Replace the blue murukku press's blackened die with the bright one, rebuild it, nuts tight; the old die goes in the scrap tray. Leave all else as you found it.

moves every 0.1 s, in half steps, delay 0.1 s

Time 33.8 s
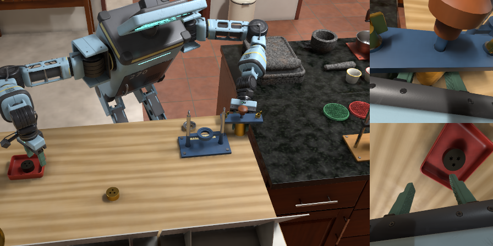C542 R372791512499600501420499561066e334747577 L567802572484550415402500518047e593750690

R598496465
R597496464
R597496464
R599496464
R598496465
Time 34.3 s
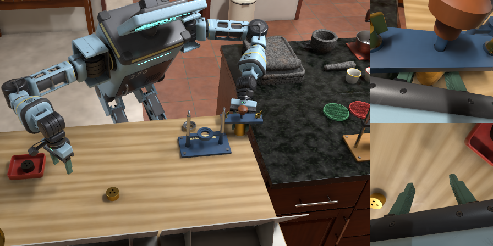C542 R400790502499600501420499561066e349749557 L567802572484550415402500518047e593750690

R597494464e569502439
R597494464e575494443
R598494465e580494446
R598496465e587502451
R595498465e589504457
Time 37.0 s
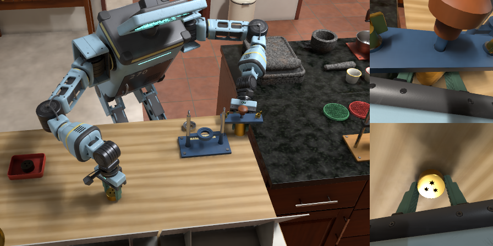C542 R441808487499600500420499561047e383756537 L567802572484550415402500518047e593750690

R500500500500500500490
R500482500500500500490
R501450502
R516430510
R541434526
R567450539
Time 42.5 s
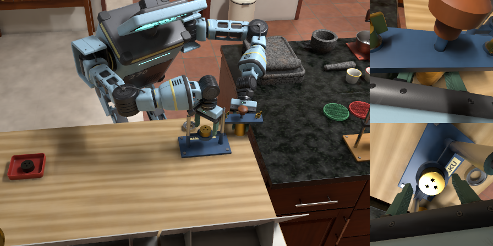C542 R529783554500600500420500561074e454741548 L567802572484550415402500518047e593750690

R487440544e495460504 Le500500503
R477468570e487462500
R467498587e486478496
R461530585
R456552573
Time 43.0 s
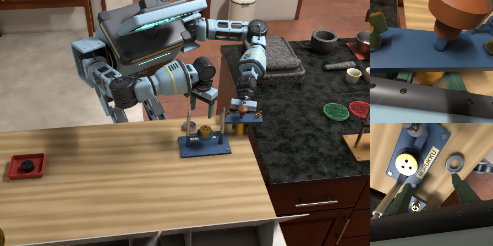C542 R523777572500600499420500561074e451734547 L567802572484550415402500518047e593751690

R452574556
R455584546503500500500
R470580529
R486566514
R495540504
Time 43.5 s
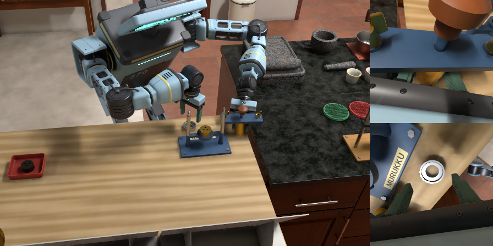C542 R514798582500600500420500561074e447745544 L567802572484550415402500518047e593751690

R498516501
hold
hold
R500518500
R499540498
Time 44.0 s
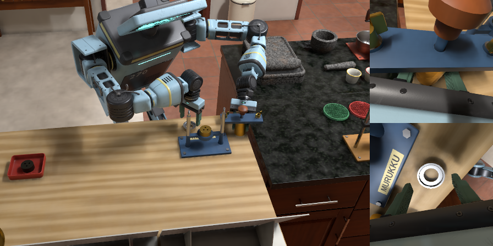C542 R514801582500600500420500561074e447747544 L567802572484550415402500518047e593751690

R497546500
R497536500
R497520500
hold
hold
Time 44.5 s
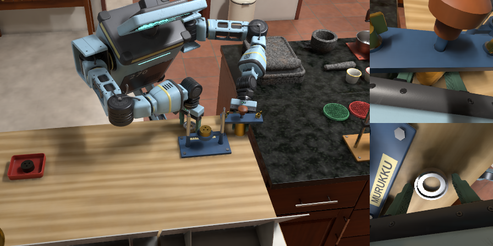C542 R514809582500600500420499561074e447752543 L567802572484550415402500518047e593751690

R498500501500500500460
R498500501500500500460
R498500501500500500460
R500498500500500500490
R500492500500500500490
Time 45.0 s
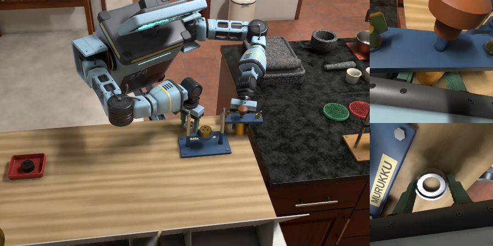C542 R514809582499600501420499561057e447752543 L567802572484550415402500518047e593751690

R500464500500500500490
R502430499
R511406491
R522400480
R535402470
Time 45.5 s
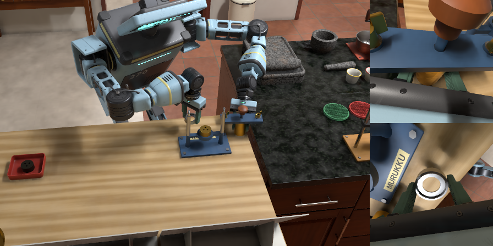C542 R516791579500600501421499561057e448743544 L567802572484550415402500518047e593751690

R540408460e519446518 Le501498504
R540428445
R538450429
R533476413
R528498411
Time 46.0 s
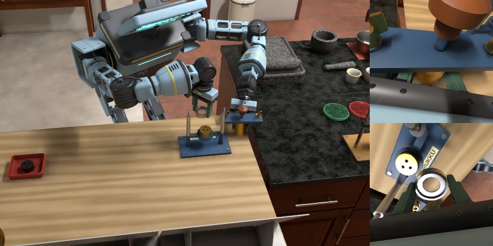C542 R527774562499600501420499561057e453734548 L567802572484550415402500518047e593751690

R517526441
R506542475
R501530494
hold
R498500501
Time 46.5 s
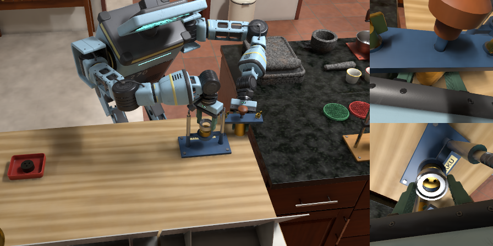C542 R529781554499600501420499561057e453737548 L567802572484550415402500518047e593751690

hold
hold
hold
R498508501
R499518498
R499518498
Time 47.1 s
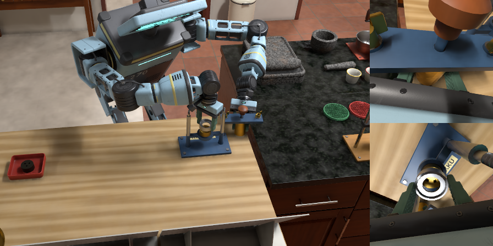C542 R529782554499600501420499561057e453739548 L567802572484550415402500518047e593751690

R498512501499500498500
R498510501
R498510501
R500510500
hold
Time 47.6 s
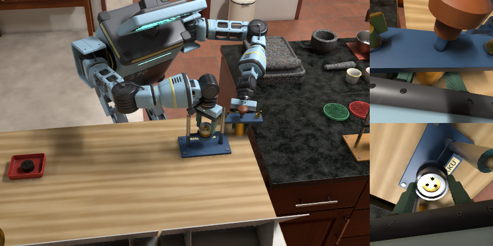C542 R529786554500600500420500561057e453740547 L567802572484550415402500518047e593751690

hold
R500500500500500500516
hold
hold
hold
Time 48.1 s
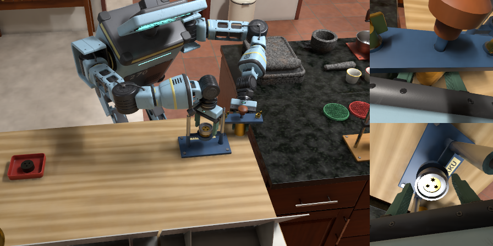C542 R529786553499600501420499561073e453740548 L567802572484550415402500518047e593751690

R498494501
R498464501
R498432501
R498408504
R497398502500500500470
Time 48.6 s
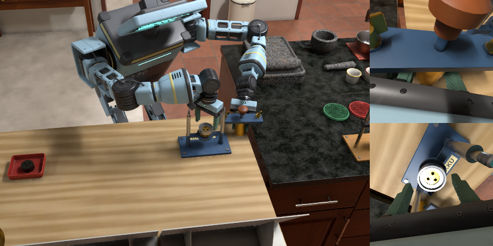C542 R529774554500600501420499561073e454734549 L567802572484550415402500518047e593751690

R491402502500496500500e498432520
R482416499498492501500e487432516 L494490502
R465440495498482501500e467448501 L476472499498498501500
R447464491500474500500e451466483 L451452493500496500500
R434482491500468500500e439484472 L432434488499494498500
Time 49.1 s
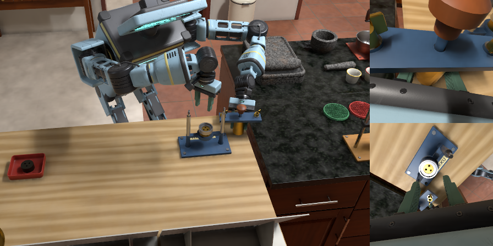C542 R522754553500600500413500550043e448719550 L562798571486550415401500516047e593751689

R430490492500464500500 L419424488497494500500
R434494494501464502500 L417420489498494501500
R438494496501464502500e441496478 L419418488497494500500
R442496501500462500500e442486485 L418418487497494500500
R443496502500462500500e443490487 L418420487497494500500e485460430
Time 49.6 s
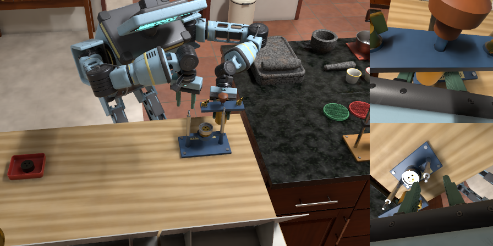C542 R505753551500600500402500517043e431718544 L541778567492550414400500510047e591748676

R443496502501464502500 L425426483500496500500
R446496502501466502500 L438436477500496500500
R454498501500470500500 L464458465
R467498501500478500500 L488476450497498500500
R483498501501488502500 L505490445
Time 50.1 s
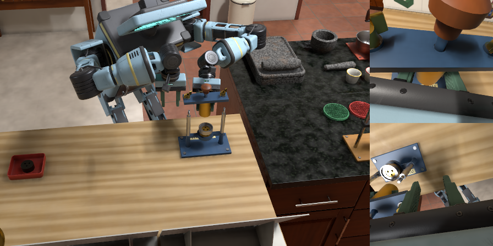C542 R492752551500600500401500488043e419719540 L528766558495551414400500506047e586740660

L507496451
L505506471
L501512492
L500508503
hold
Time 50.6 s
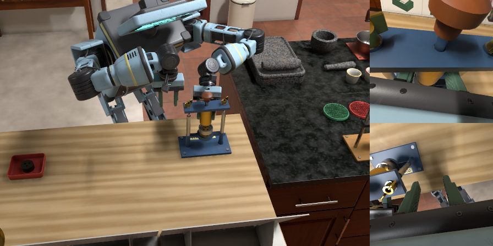C542 R491752551499600500401499486043e419719540 L528769551495550414400500506047e584742655

hold
L500494503
L500496503
L502502503
L504508502
L502514503
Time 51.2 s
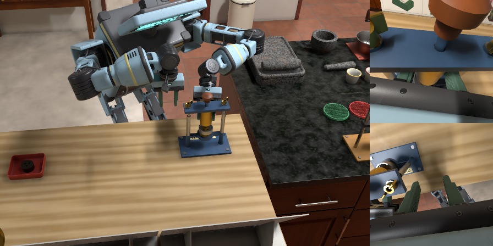C542 R491752551499600500401499487043e419719540 L529770551495550414400500506047e584743655

L500516503e500508500
L498516501e499506498
L498514501
L498514504
L498510504
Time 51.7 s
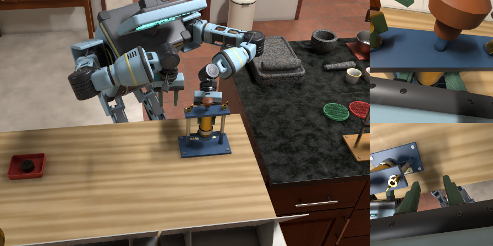C542 R491752551499600500401499486043e419719540 L529776551495550414400500506047e584746655

L500502503
hold
hold
L500502500500500500519
hold
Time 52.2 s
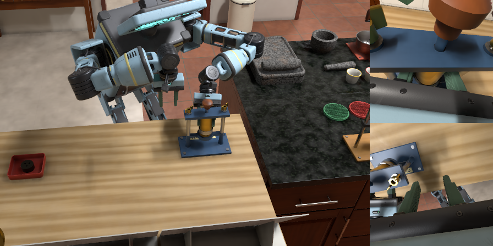C542 R491752551499600500401499487043e419719540 L529777551495550413400500506047e584747655

L500502503
hold
L501496517
L501478543
L506460565504500499500
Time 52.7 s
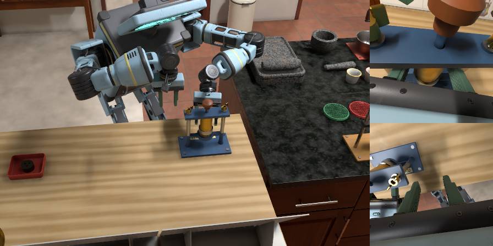C542 R491752551499600500401499487043e419719540 L529775555495550413400500506066e586746658

L513454574514500499500
R506498501 L522456567529498498478
R514494499 L530460550542498498500e497442522
R524490498 L533462535550496498500e489450499
R534484498 L540460514555490502500
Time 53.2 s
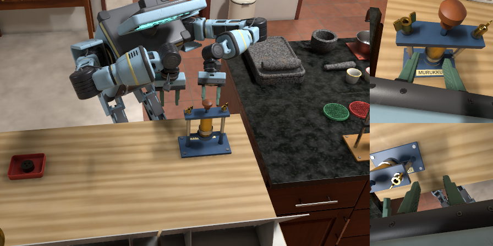C542 R494751551499600501401499487043e422719541 L535764571497572431400500504044e587732667

R539482497 L543452496558484502500
R536482497 L544450485558482502500
R532484498 L543452481555482502500
R526488500499500498500 L537462476548484503500
R518494501 L533470471540488502500
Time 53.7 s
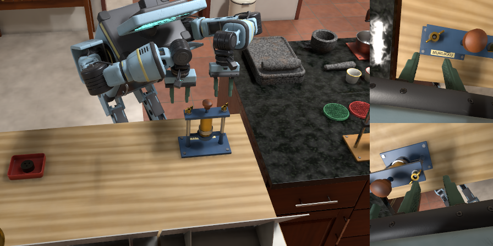C542 R503746551499600500401499487043e431716544 L547751567502597475401499489044e574718650

R512496498 L531476468534492501500e432472431
L525482464528496503500e429480434
R502498499 L521486463522498503500
L514492473514498502500
hold
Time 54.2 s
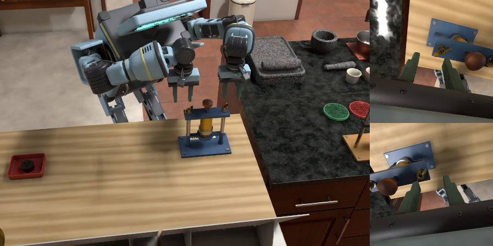C542 R505746551500600500401500487043e433716545 L552747559499600500401499486044e556715632

L504500499
hold
hold
hold
hold
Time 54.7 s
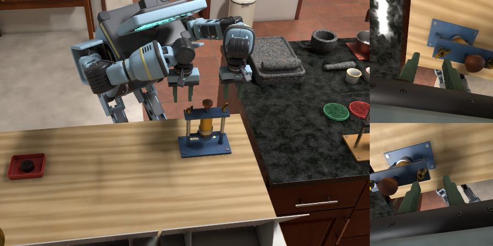C542 R505746551500600500401500487043e433716545 L553747559500600500401500485044e556715632

R502502499 L502502499
hold
hold
L499500498
hold
R495506507 L495508504
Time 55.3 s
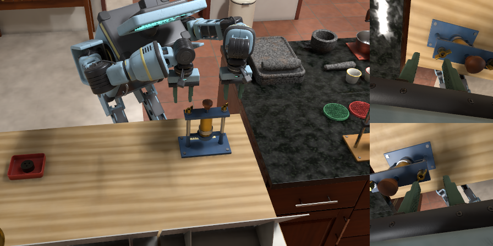C542 R505746551500600500401500487043e433716545 L553747558500600500401500485044e556715632

R482528522 L485530520
R477546532 L477548529
R485548522e480514488 L483550521
R495540507 L495542507
R499528498 L500528500
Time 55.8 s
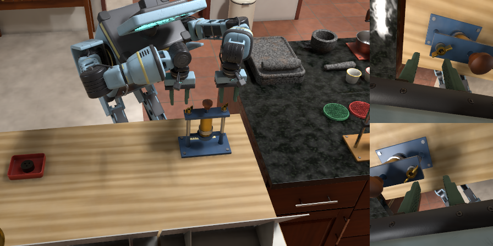C542 R502755556500600500401500486043e428720542 L549757563500600499401500485044e564719637

R506518501 L506516501
R521508507 L521506507
R535502505 L535502508
R535500490 L539502494
R527500473 L531502478
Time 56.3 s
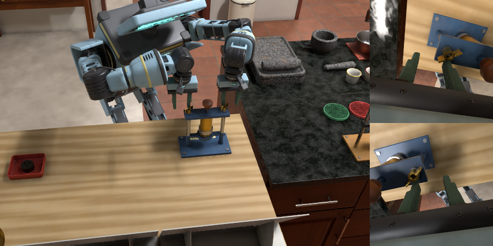C542 R506758556500600500401500487043e434721543 L554760564499600499401499485044e566721638

R517500463 L519500467
R507500461 L508500463
R494500461 L496500460
R483502465 L486502463
R467502478 L470500475
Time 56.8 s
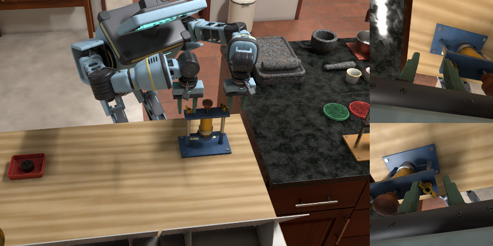C542 R509758547500600500401500486044e434722543 L557760555499600500401499485044e557722629

R461500496 L461500493
R464500516 L463500512
R474500531 L470500527500500500500
R484500538 L482498535
R494498538e500492503 L493498539
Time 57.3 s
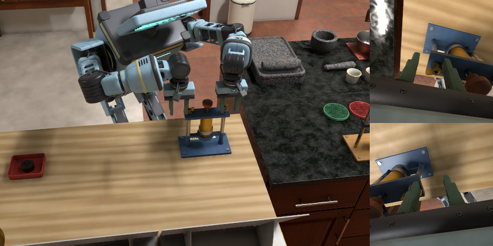C542 R501759549500600500401500487043e427722540 L549760556500600500401500485044e560721632

R508498539e512486508 L507498541
R523500532 L520500535
R535500518 L535500521e520496522
R540502502 L540500502e506494511
R535502483 L536500484e491502489
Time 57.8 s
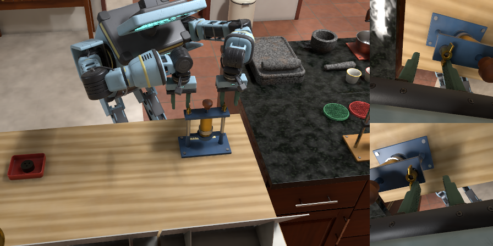C542 R505758556500600500401500487043e433720543 L553760564500600500401500485044e566720638

R525500467 L528502470
R512500460 L516502462
R502500458 L504502461
R487500462 L490502462
R473500473 L475502469
